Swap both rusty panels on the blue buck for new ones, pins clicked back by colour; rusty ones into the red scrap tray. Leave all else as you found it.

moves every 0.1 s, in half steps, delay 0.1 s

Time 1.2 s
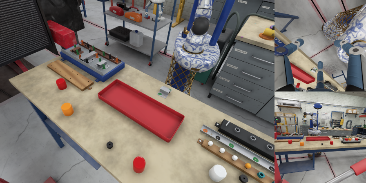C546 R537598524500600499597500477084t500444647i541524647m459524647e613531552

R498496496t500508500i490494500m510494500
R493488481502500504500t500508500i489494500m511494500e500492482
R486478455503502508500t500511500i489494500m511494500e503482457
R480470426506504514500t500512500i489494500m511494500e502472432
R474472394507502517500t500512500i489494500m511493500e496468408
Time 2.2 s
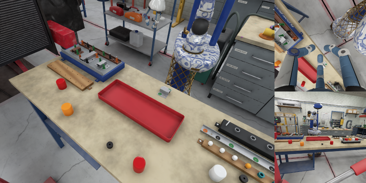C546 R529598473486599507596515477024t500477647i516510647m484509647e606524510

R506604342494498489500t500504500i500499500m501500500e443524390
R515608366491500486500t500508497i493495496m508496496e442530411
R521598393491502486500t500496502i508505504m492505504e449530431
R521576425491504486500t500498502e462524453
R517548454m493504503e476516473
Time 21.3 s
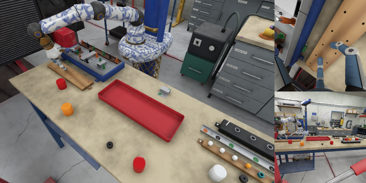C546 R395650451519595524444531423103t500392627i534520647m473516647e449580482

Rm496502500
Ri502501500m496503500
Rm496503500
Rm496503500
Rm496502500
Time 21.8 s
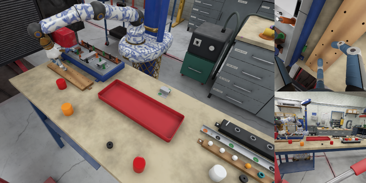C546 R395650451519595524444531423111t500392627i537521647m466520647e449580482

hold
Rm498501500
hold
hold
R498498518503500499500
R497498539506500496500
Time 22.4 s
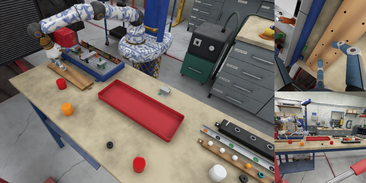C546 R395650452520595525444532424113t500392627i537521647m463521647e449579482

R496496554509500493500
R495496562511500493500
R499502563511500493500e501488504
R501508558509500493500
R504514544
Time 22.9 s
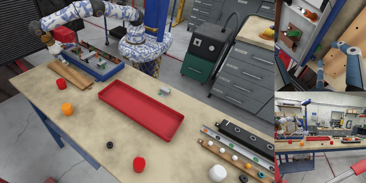C546 R394650468526591532446541426113t500392627i537521647m463521647e448576484

R505518529505500498500
R505512515
hold
hold
hold
R500504500
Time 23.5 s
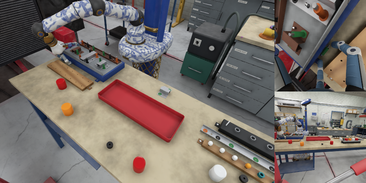C546 R395652472527590534447543427113t500392627i537521647m463521647e449575484

R501510503500498500500
R503514503
R502512501
R502506501
hold
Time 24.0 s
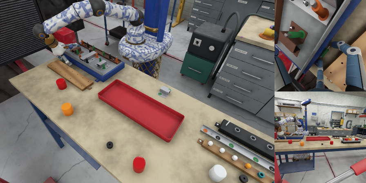C546 R395655472526590534447543427113t500392627i537521647m463521647e449575484

hold
Ri501501500m499501500
Ri494497500m506497500
Ri496498501m505498501
Rm504498501
hold
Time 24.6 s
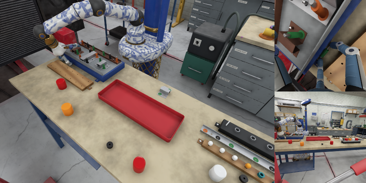C546 R395655472526590534447543427107t500392627i533519647m467519648e449575484

hold
Ri498499500
Rm501499500
Ri498499501m502499501
Rm503499501
Rm502499500
Ri498499500
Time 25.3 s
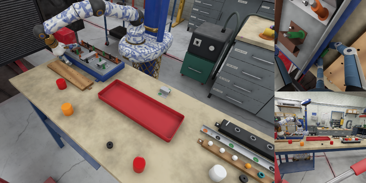C546 R395655472526590534447543427105t500392627i531518648m469518648e449575484

hold
Rm501500500
Ri499500500
R500498500
R498496499
R498492499i498499501
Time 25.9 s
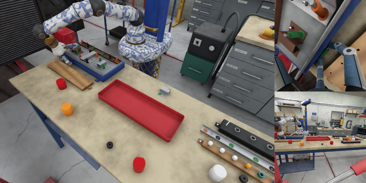C546 R395655472526590534447543427104t500392627i531518648m469518648e449575484

R498490499i498499500m501499500
R499488497
R499490497
R499494497
hold
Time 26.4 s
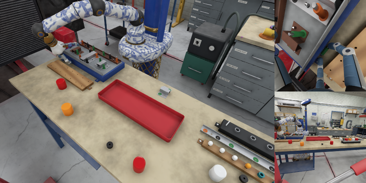C546 R395652471526590534447543427101t500392627i529517648m470517648e449575484

R500498500
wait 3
R510498497
R518494491500502500500
R526494486
R527498482
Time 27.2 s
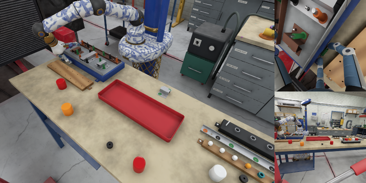C546 R397651470526590534447543427101t500392627i529517648m470517648e451573483

R519504488
R508508494
R501506496
R498502495
R496502494m501500500
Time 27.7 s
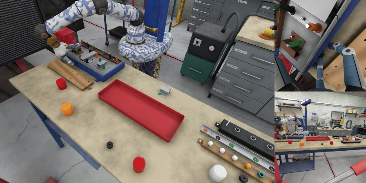C546 R401652468526590534447543427101t500392627i529517648m470517648e453572482

R494502494
R496502494
R496500494
R497496497
R498492499
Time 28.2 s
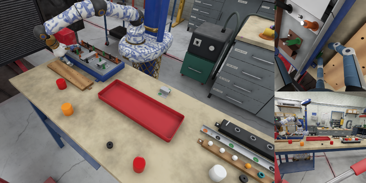C546 R399653466527590534447543427101t500392627i529517648m471517648e451575482

R500490500
R500490500
hold
hold
hold
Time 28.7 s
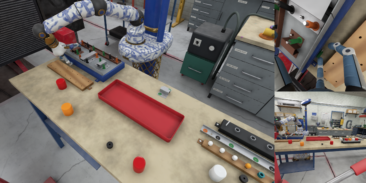C546 R399651466527590534447543427101t500392627i529517648m471517648e451574482

R508500507
R514502515
R511504512502498501500
R504508506
R500508500
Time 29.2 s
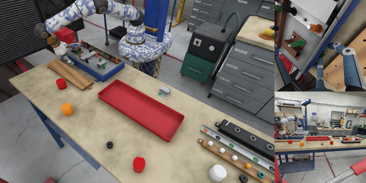C546 R401652468526590535447544427101t500392627i529517648m471517648e453572482

R500506500
hold
hold
R500502500
R499502497
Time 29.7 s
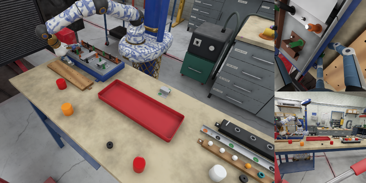C546 R401653468526590535447543427100t500392627i529517648m471516648e453572482

R497502497
R497502497
R498502495
R496502494
R495502496
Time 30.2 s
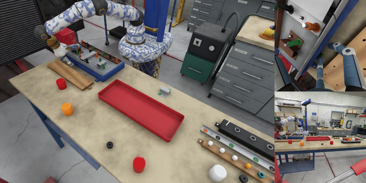C546 R400653467526590535447544427100t500392627i529517648m471516648e452574482

R497500497
R499500497
R499500497
R500496500
R500494500
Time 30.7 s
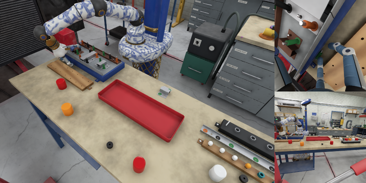C546 R399653466526590535447544427101t500392627i529517648m471517648e451575482

R500490500
R500488500
R500490500
hold
hold
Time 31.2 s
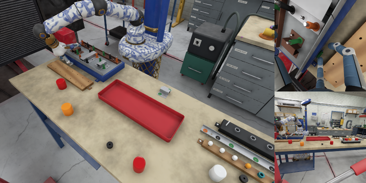C546 R399651466526590535447544427101t500392627i529517648m471517648e452574482

hold
R506502508498502499500
R512504515
R509506512
R503506503
R500508500
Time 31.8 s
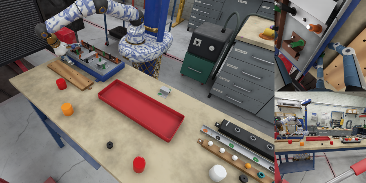C546 R401652468527590534447543427101t500392627i529517648m471517648e453572482

R499506502
hold
hold
R501504498
R499504497
R497504497
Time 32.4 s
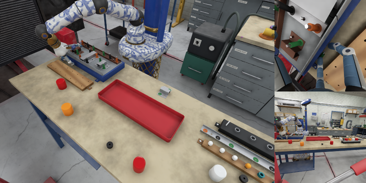C546 R401653468526590534446543427100t500392627i529517648m472515647e452572482

R497504497
R498504495
R498502495
Rm500501500
hold
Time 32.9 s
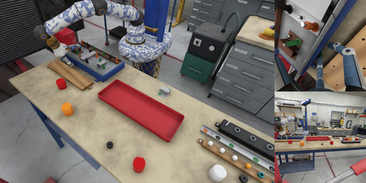C546 R400653466526590534447543427100t500392627i529517648m472515648e452574482

R500500500
hold
Ri502501499
Rm498501500
Rm497502500
Ri502501499
Ri501500499
Rm500500501
Rm501500500
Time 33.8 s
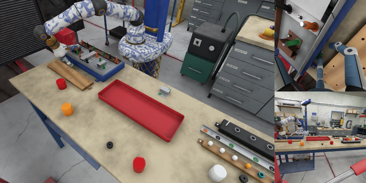C546 R400653466526590534447543427103t500392627i531518647m469517648e451574482

Rm501499500
Rm502499499
R500500500
Rm501500500
Rm499501500
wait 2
R495494502m499501499
R488488509
R475490517498500499500
R467498522
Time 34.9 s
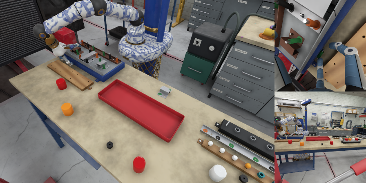C546 R398652467527590534447543427103t500392627i531518647m470517646e451574483

R470506519
R480510514499500502500
R489514507
R497516503
R501512503500498500500
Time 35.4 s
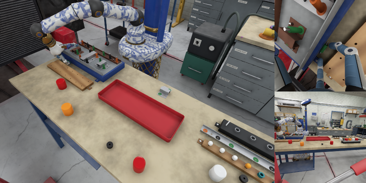C546 R392654471526591533446542427104t500392627i531518647m469518646e446577485

hold
R501500503500498500500
R502500501500498500500
R502498501500498500500
R502498501500498500500
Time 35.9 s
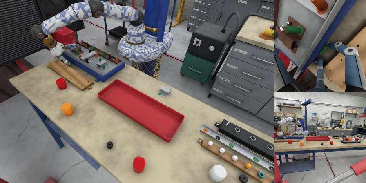C546 R393655472526591534448542426104t500392627i531518647m469518646e447577485

R500500500500498500500
R501500498500498500500
hold
R502498501500498500500
hold
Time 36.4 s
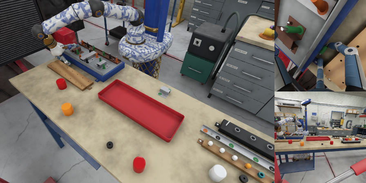C546 R393655471525591534449542425104t500392627i531518647m469518646e447577485

R503500499500498500500
hold
R501500498500498500500
R500498500
R502500501500498500500
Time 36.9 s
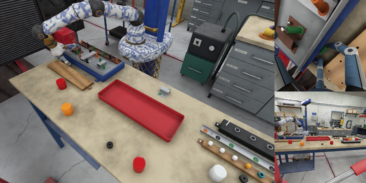C546 R393655471525591534450542424104t500392627i531518647m469518646e448576485

R502500501500498500500
R500500500500498500500
R500498500500498500500
R500498500500498500500
hold
